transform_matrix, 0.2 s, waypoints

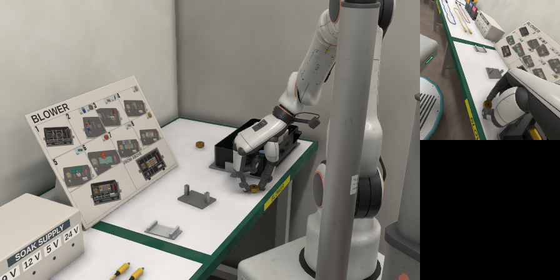R 408 -31 22, 0 0 -100, 34 94 0, 7, tips 21 46 176, 22 88 177, 9 61 102, -14 57 90, -30 57 81. Camera -547 705 632, 79 -49 -37, -53 -85 0
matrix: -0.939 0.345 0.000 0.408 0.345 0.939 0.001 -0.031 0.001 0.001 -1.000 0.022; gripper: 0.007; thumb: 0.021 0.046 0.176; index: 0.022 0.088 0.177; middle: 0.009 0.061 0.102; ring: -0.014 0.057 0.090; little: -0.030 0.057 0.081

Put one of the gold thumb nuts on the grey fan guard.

matrix: -0.939 0.345 -0.001 0.409 0.345 0.939 0.001 -0.031 0.001 0.001 -1.000 0.028; gripper: 0.000; thumb: 0.023 0.057 0.174; index: 0.023 0.079 0.175; middle: 0.009 0.061 0.097; ring: -0.014 0.057 0.086; little: -0.029 0.057 0.079
